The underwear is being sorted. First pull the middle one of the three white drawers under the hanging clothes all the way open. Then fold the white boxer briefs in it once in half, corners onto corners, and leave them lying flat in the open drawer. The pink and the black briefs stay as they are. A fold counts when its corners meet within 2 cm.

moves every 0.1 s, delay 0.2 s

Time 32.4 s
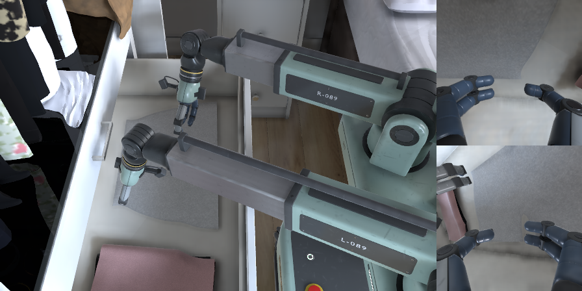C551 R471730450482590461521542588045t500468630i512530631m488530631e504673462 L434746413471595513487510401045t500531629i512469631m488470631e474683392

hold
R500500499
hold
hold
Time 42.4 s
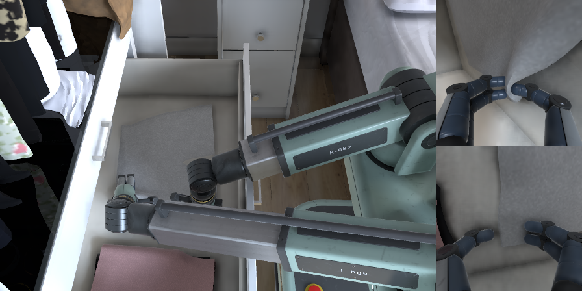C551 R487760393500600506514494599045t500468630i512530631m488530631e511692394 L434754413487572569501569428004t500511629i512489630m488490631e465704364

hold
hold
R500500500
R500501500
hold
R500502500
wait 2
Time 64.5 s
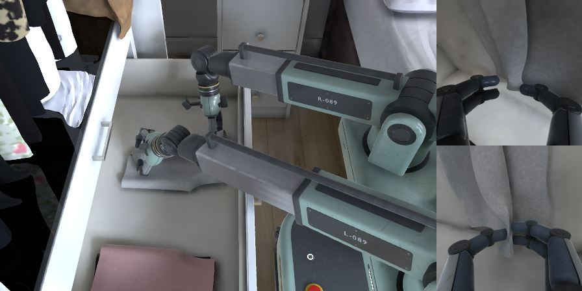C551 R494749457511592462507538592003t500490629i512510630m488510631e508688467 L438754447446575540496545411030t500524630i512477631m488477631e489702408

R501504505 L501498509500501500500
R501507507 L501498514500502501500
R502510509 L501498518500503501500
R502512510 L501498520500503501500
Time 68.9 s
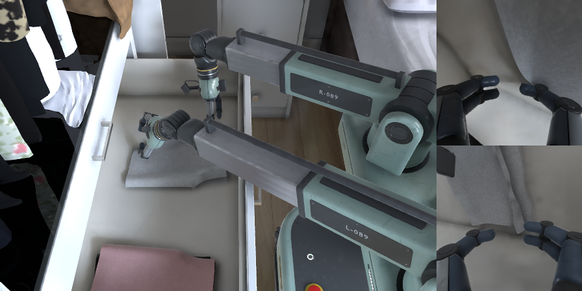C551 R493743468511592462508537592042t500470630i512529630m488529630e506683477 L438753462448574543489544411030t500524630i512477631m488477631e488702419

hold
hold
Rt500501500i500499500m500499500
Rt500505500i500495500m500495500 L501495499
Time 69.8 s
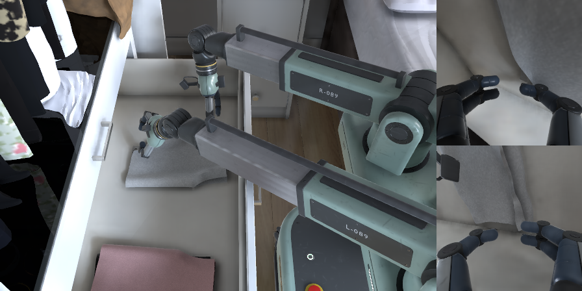C551 R492741468512592463508536593033t500475630i512524630m488525630e505681477 L439750461448574543489544411030t500524630i512477631m488477631e489700418

R507520456517496498500t500504498i500495498m500495498 L520466444498502501500
R508523455518496498500t500500501i500500501m500500501 L523467433497503501500
R508525463515497499500t500504499i500496499m500496499 L524468427497503501500
R507525475512497499500t500499502i500502502m500502502 L524470425496504500500
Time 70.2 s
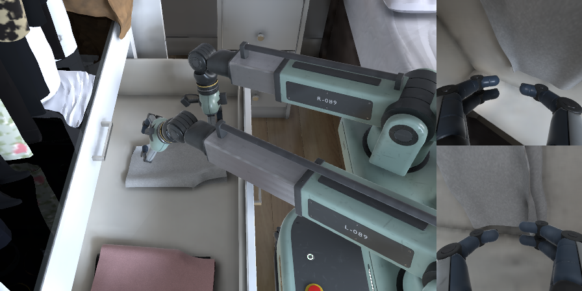C551 R495747457514596478505522597028t500476628i512522629m488522629e507683462 L445740447448574543487543411030t500524630i512477631m488477631e494691407

R506524491i500502501 L522472429
R504520504504499500500m500502501 L520475437497503500500
R503515514 L515481452
R502510520 L511486466
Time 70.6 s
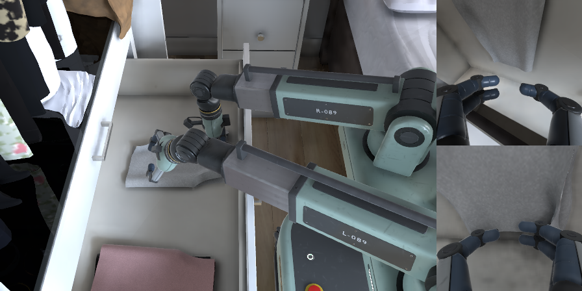C551 R497755450515598490502509600029t500477629i512522630m488522631e510688446 L453730424449575543483540410030t500524630i512477631m488477631e503682386

R501506523 L506492480499501500500
R501504523
R501503521
R501502518
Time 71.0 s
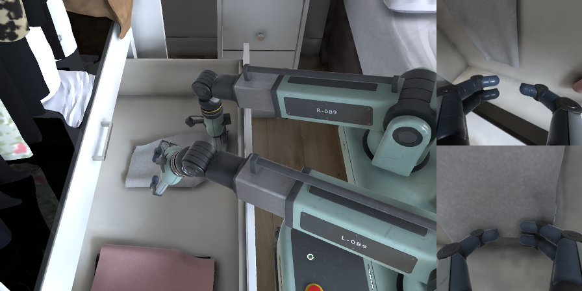C551 R497758456515598491502509600030t500476630i512523631m488523631e510691450 L457726413450575542481538410030t500524630i512477631m488477631e508677375

R501501513
R500501510
L500499500
hold
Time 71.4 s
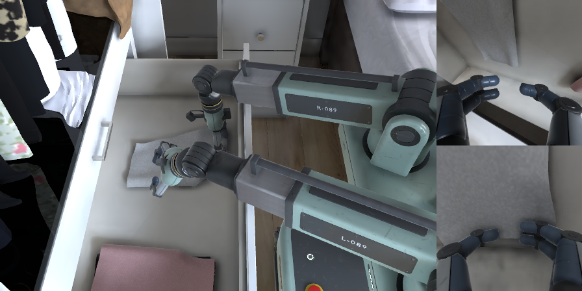C551 R498759462515598491502509600030t500476630i512523630m488523631e510692455 L457726412450576542481538409030t500524630i512477631m488477631e509677374

hold
Ri500501501
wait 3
Ri500502502
R500500500
hold
R500501500
Ri500503501
hold
hold
R500497500
R499493500
R497487500500500501500
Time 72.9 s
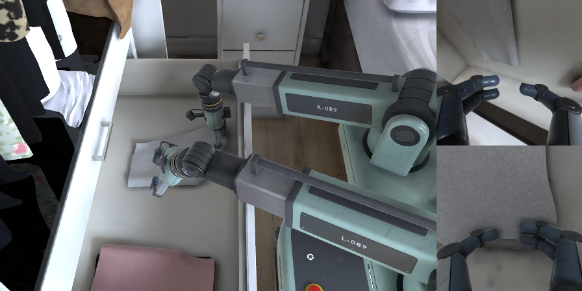C551 R497760463515599492502508600030t500476630i512522630m488522630e510693457 L457726412450576542481538409030t500524630i512477631m488477631e509677374

R493481500500500503500i500503501
R487476500499501506500i500499500
R481474501499501509500
R476473501499502511500i500498499
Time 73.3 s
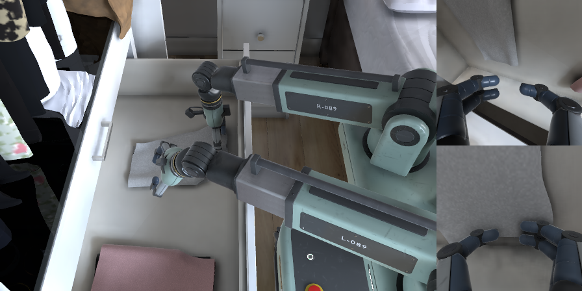C551 R497757463514599492502508600031t500476630i512525631m488523630e509690457 L457726412450576542481538409030t500524630i512477631m488477631e509677374

R475475501499502513500
R479480501499501511500
R485486501499501509500
R490491501
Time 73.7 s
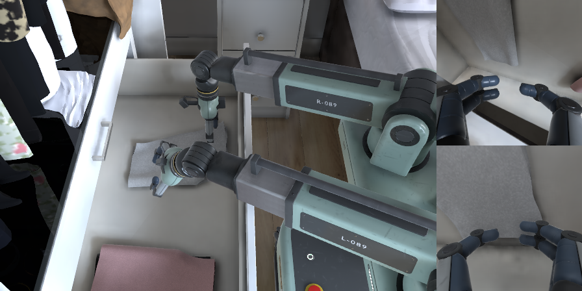C551 R489748463503599490503510599030t500476630i512523631m488523630e509683457 L457726412450576542481538409030t500524630i512477631m488477631e509677374

hold
hold
hold
hold
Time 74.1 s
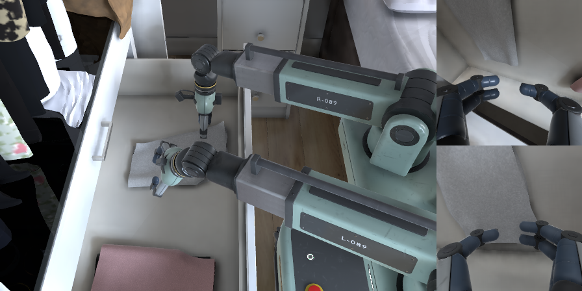C551 R485745463495599489503511599030t500476630i512523631m488523630e510680458 L457726412450576542481538409030t500524630i512477631m488477631e509677374

R503500501501500498500
R505501503502501495500
R510503507504502491500
R514505510505503486500
R517506513507503483500
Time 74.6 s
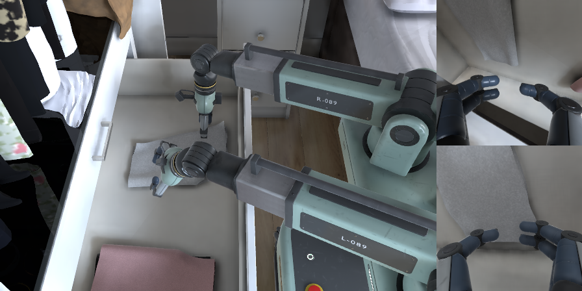C551 R486745464497599490503510599030t500476630i512523631m488523630e509680458 L457726412450576542481538409030t500524630i512477631m488477631e509677374

R519507515507503480500
R520507515507504480500
R519506514507504481500
R515505511506503485500
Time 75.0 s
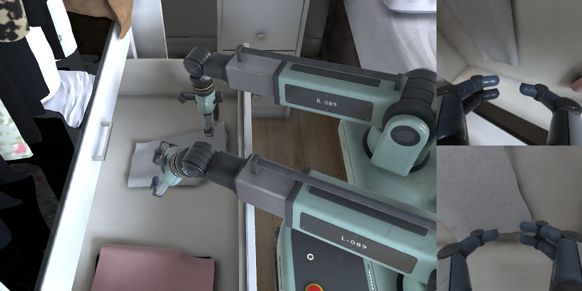C551 R492748469516599497508501600030t500476630i512523631m488523630e505682458 L457726412450576542481538409030t500524630i512477631m488477631e509677374

R511503508504502489500
hold
R503500502
R501500501501500499500
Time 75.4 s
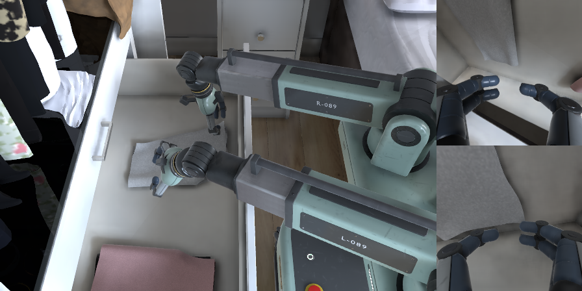C551 R497749472531595503511494599030t500476630i512523631m488523630e500686459 L457726412450576542481538409030t500524630i512477631m488477631e509677374

hold
hold
hold
R501500502
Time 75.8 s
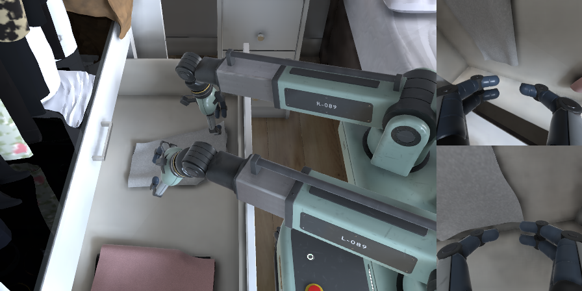C551 R497750473533594503511493599030t500476630i512523631m488523630e499687460 L457726412450576542481538409030t500524630i512477631m488477631e509677374

R502502506
R505505512
R506509517500500499500
R507511519
R506513520
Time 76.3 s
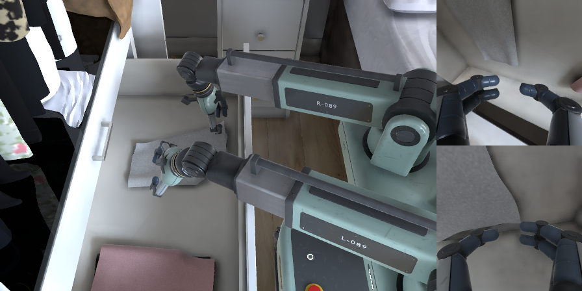C551 R498751475533594503511493599030t500476630i512523631m488523630e500688461 L457726412450576542481538409030t500524630i512477631m488477631e509677374

R506514517500500500500
R505514514
R503513510
R502512507
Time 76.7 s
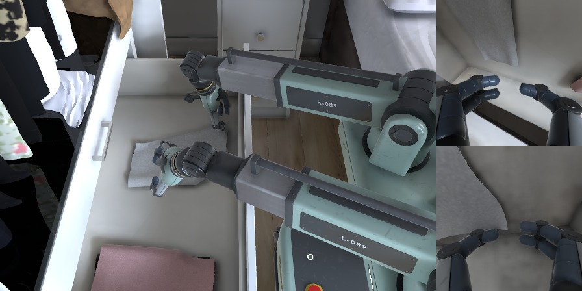C551 R500755481534594503511493599030t500476630i512523631m488523630e500691466 L457726412450576542481538409030t500524630i512477631m488477631e509677374

R501509504
R501506502
R501503501
hold
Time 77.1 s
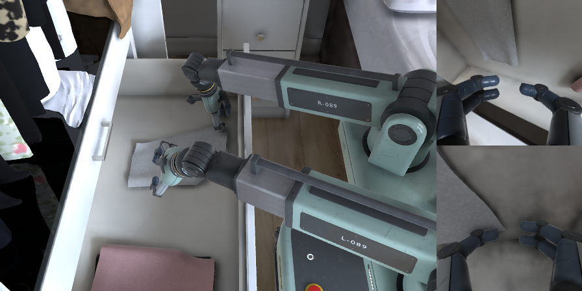C551 R501759484534594503511493599030t500476630i512523631m488523630e501695469 L457726412450576542481538409030t500524630i512477631m488477631e509677374

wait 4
R500500500
hold
hold
R500500500
hold
Rt500500499
R500500500
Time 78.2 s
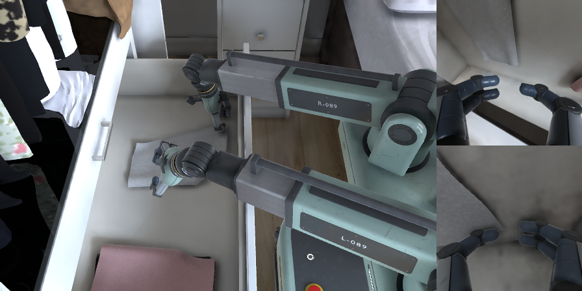C551 R501760484533594503511493599030t500476629i512523631m488523630e501696469 L457726412450576542481538409030t500524630i512477631m488477631e509677374

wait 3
R499496500t500501501
R498493500
R495487499500500501500
R491481499500499503500
R484476498501498508500
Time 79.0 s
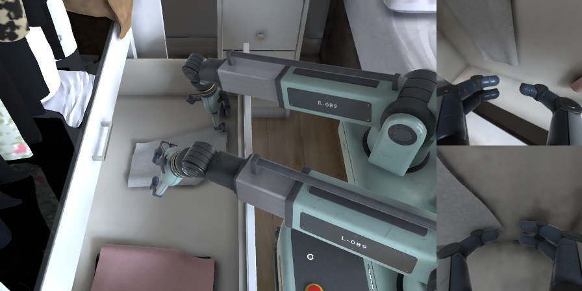C551 R501759484533594503511493599030t500476629i512523631m488523630e501695469 L457726412450576542481538409030t500524630i512477631m488477631e509677374

R477473497501498512500t500499500
R472473496502497515500
R470475497502497515500
R475479497502497513500
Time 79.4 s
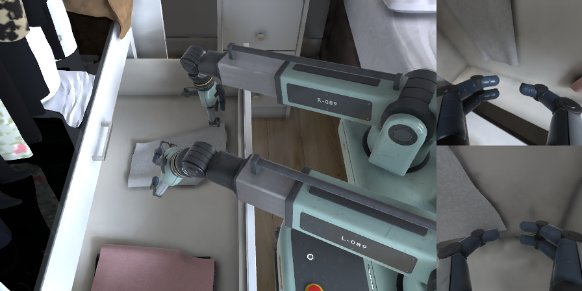C551 R495752483525597504510493599029t500476630i512523631m488523630e501689468 L457726412450576542481538409030t500524630i512477631m488477631e509677374

R481485498501498510500
R489491498
hold
hold
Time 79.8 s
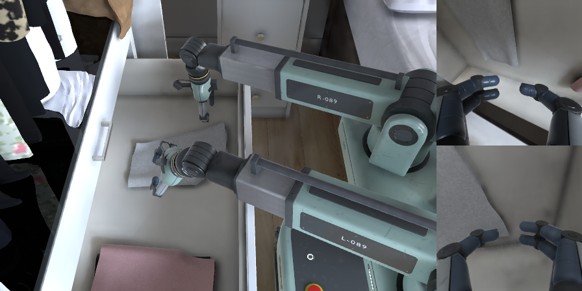C551 R487746482511599506508493599030t500476630i512523631m488523630e501682466 L457726412450576542481538409030t500524630i512477631m488477631e509677374

R500498500500500501500
hold
R500499500
R502501501500500499500
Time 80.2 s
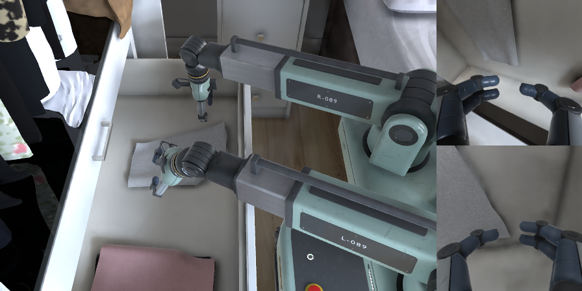C551 R486745482509599506508493599030t500476630i512523631m488523630e502681466 L457726412450576542481538409030t500524630i512477631m488477631e509677374

R506504501500501496500
R515510503499502492500
R524517505499503487500
R529522506498503484500
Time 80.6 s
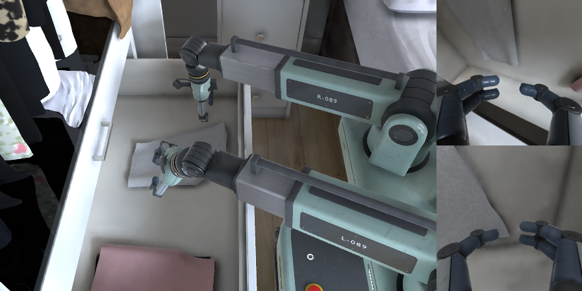C551 R487746482511599506508493599030t500476630i512523631m488523630e502681466 L457726412450576542481538409030t500524630i512477631m488477631e509677374

R529524506498503484500
R523522505499503487500
R515521503499502492500
R508518501
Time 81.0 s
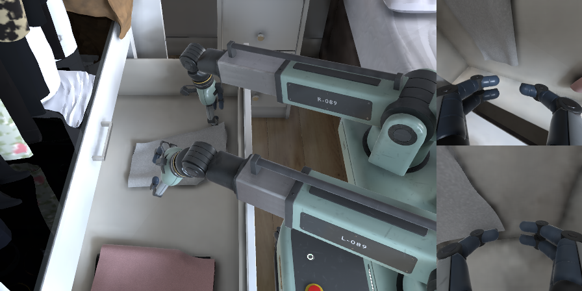C551 R496753485527596504510493599030t500476630i512523631m488523630e500688469 L457726412450576542481538409030t500524630i512477631m488477631e509677374

R503515500500500498500
R501510500
R501507499
R502503498
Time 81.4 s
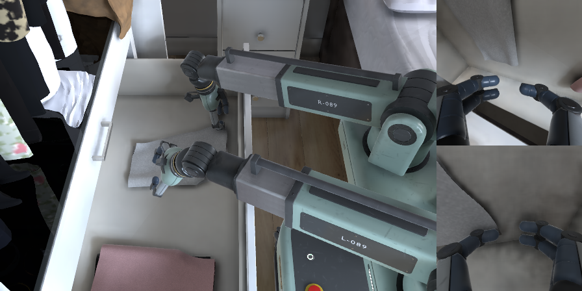C551 R499759485532595503511493599030t500476630i512523631m488523630e500694470 L457726412450576542481538409030t500524630i512477631m488477631e509677374

R504501496
R505500495
R506500495
R505500495
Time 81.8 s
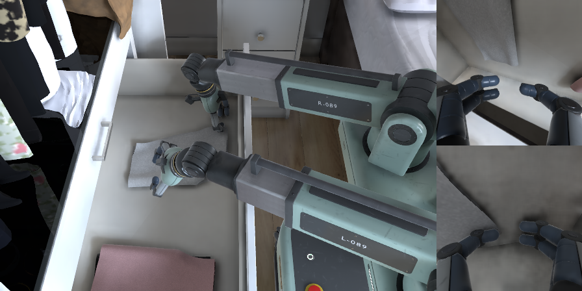C551 R500760485533594503511493599030t500476629i512523631m488523630e500696470 L457726412450576542481538409030t500524630i512477631m488477631e509677374

R504499496
R503499497
hold
hold
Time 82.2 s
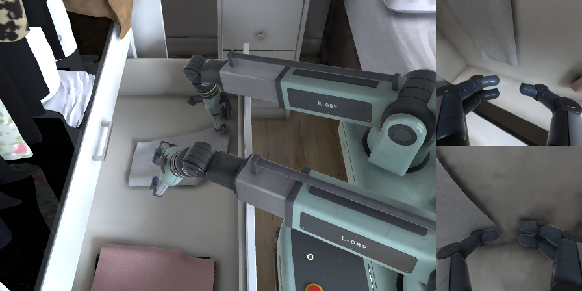C551 R502760483533594503511493599030t500476629i512523631m488523630e502696469 L457726412450576542481538409030t500524630i512477631m488477631e509677374

hold
R500497500t500500501
R498493500
R494488498500500502500
R489483496501499504500
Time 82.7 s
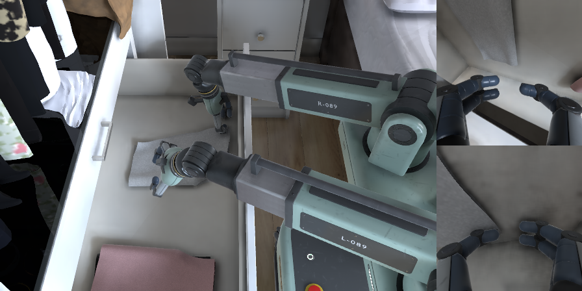C551 R502760483533594503511493599030t500476629i512523631m488523630e502696468 L457726412450576542481538409030t500524630i512477631m488477631e509677374

R480479492501499508500
R470476488502498513500
R458476484502497518500
R451478480503496522500
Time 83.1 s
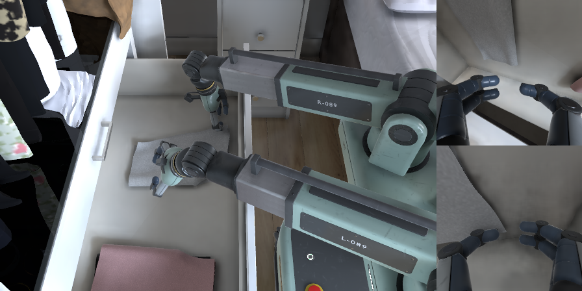C551 R498755481527596504511493599030t500476630i512523631m488523630e502692467 L457726412450576542481538409030t500524630i512477631m488477631e509677374

R445480478503495525500
R444483477503495525500
R444487477503495525500
R446492478503496523500
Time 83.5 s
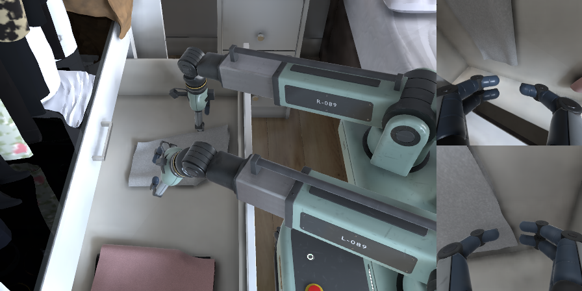C551 R481748475504600507508492599030t500476630i512523631m488523630e501684460 L457726412450576542481538409030t500524630i512477631m488477631e509677374

R447498479502496522500
R448502480502497520500
R449505480502497520500
R450506480502497519500
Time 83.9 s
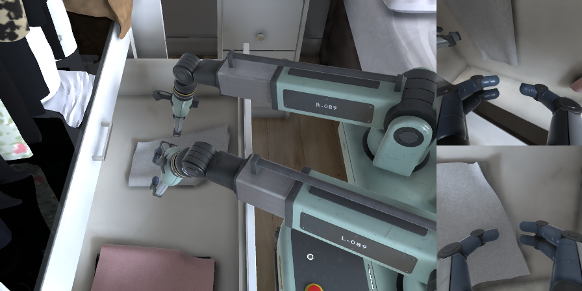C551 R463746468478597509505492600030t500476630i512523631m488523630e499682453 L457726412450576542481538409030t500524630i512477631m488477631e509677374

R454506482502497517500
R460506484502497515500
R469505488502498512500
R478503491501498509500
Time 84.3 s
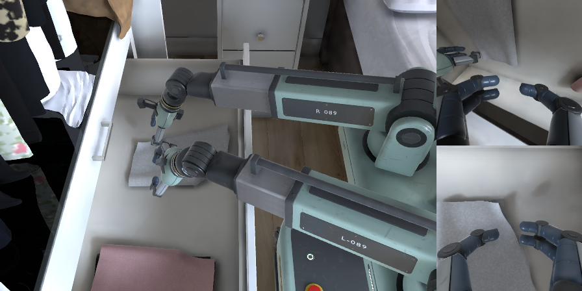C551 R449748462461592510504491600030t500476630i512523631m488523630e495687447 L457726412450576542481538409030t500524630i512477631m488477631e509677374

R487501495
hold
hold
hold
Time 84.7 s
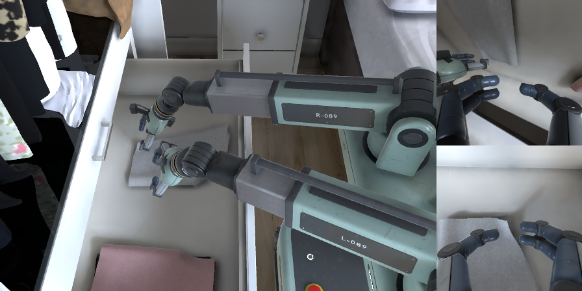C551 R440749458451587510502490599030t500476630i512523631m488523630e493690444 L457726412450576542481538409030t500524630i512477631m488477631e509677374

hold
R499502500
R497506500
R494512500501500501500
R492515501
R491516504
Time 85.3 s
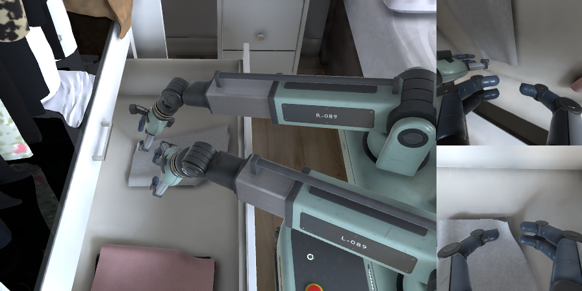C551 R439749458451586510502490599030t500476630i512523631m488523630e492691444 L457726412450576542481538409030t500524630i512477631m488477631e509677374

R491515508
R492513510
R492511511
R493509511
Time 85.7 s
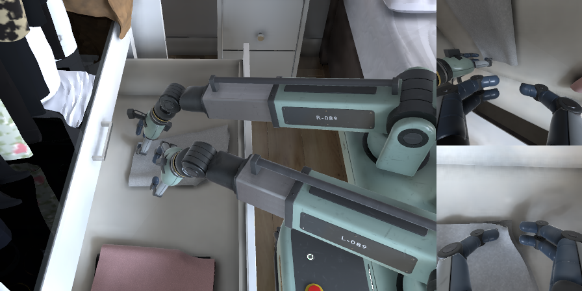C551 R436755459450586511502489599030t500476630i512523631m488523630e490696445 L457726412450576542481538409030t500524630i512477631m488477631e509677374

R494507510
R496505507
R497503505t500500499
R498501503500501500500
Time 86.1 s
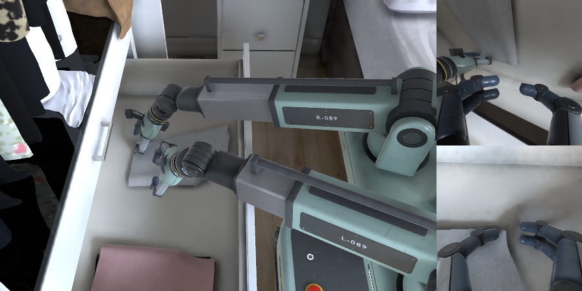C551 R434758462450586510502489599030t500476630i512523631m488523630e487699448 L457726412450576542481538409030t500524630i512477631m488477631e509677374

hold
hold
R500500500
hold
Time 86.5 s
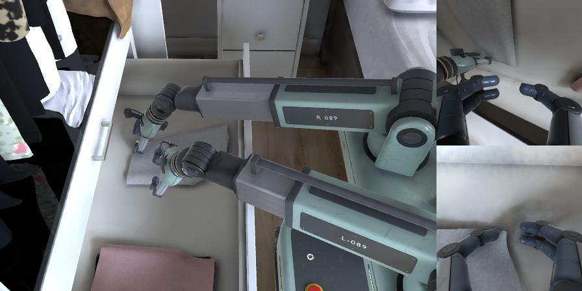C551 R433759464450586510503489599030t500476629i512523631m488523630e486700449 L457726412450576542481538409030t500524630i512477631m488477631e509677374

Rt500499501
hold
hold
R500501500
hold
Rt500500501
R500500500
Rt500500502
Rt500499502
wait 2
R500498500
R499496500t500499501
R499492501
R499489502
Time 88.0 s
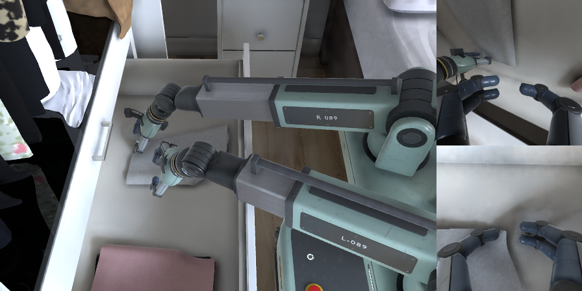C551 R433759464450586511503490599030t500476630i512523631m488523630e486700449 L457726412450576542481538409030t500524630i512477631m488477631e509677374

R498489506
R497492508500499500500t500500499
R497497509
R498503507
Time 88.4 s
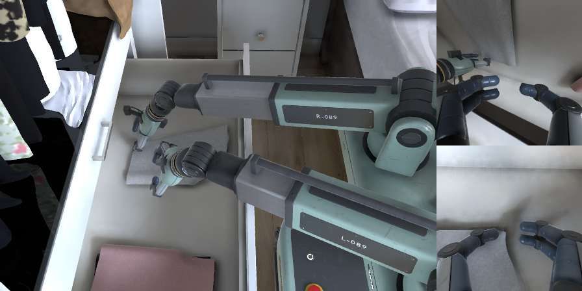C551 R433757465450586511503489599030t500475631i512523631m488523630e486697450 L457726412450576542481538409030t500524630i512477631m488477631e509677374

R499507505
R499509503
R500508502
R500507501
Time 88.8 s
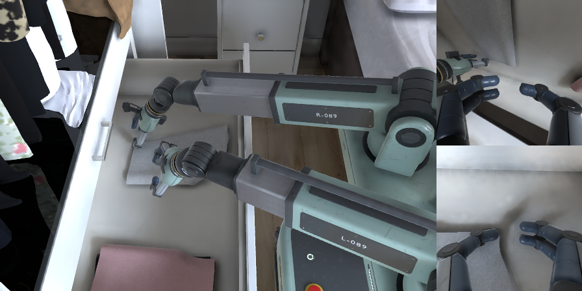C551 R432757467450586510502489599030t500475630i512523631m488523630e485698452 L457726412450576542481538409030t500524630i512477631m488477631e509677374

hold
hold
Rt500501500
hold
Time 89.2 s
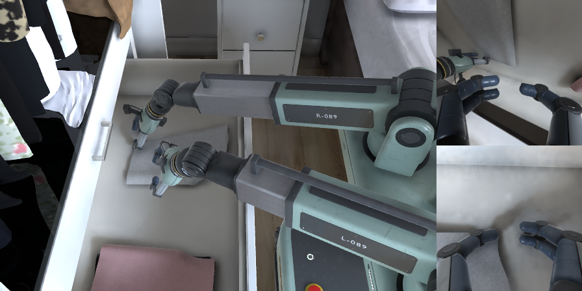C551 R432759468450586510502490599030t500475630i512523631m488523630e485700453 L457726412450576542481538409030t500524630i512477631m488477631e509677374

hold
hold
hold
hold
R500501500
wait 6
R500498500t500492500i500507500m500508500 L500497496t500508501i500492500m500492500
R501494500t500490500 L501495491
R504487500t500489500 L502490483501499501500
R508480501t500492500 L503486476t500502499
R516473501t500498500 L503482468502499502500
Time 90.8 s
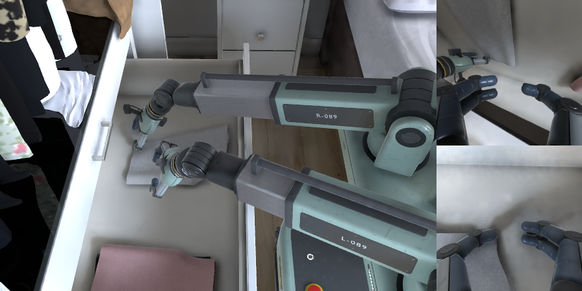C551 R432759468450586510502490599039t500471629i512527631m488527631e485700453 L457726411450576542481538409040t500529631i512472631m488472631e509676373

R525467502t500502500i500501500 L503479462502499502500t500500499
R535463504t500504500 L504477459502499502500
R541459506499501501500 L504477458502499501500
R543456507497502503500 L504478461502499501500
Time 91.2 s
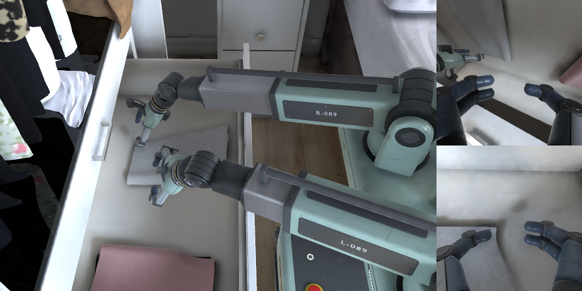C551 R436752468450586510502489599048t500465629i512530631m488530631e489693453 L458721402448574543481539410045t500531630i512469631m488469631e512673365

R542452508494503505500 L504481466502499501500
R539448510492504508500 L503485474502499501500
R535446512491504510500 L502489481
R530448511491504510500
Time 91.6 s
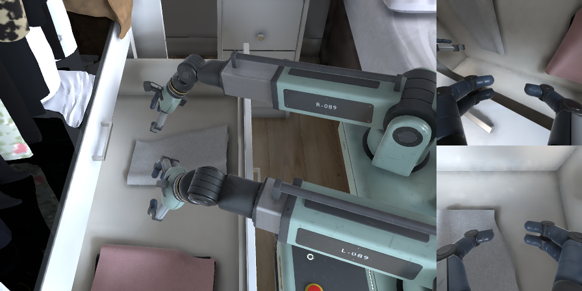C551 R450738471448585509504492600045t500468629i512530631m488530631e504682454 L459714390447572544482541411045t500532630i512469631m488469631e515668354

R525454510492504509500 L500497495
R519464507493503507500 L500498498
R514474506495502505500 L500499499
R508485503497502503500
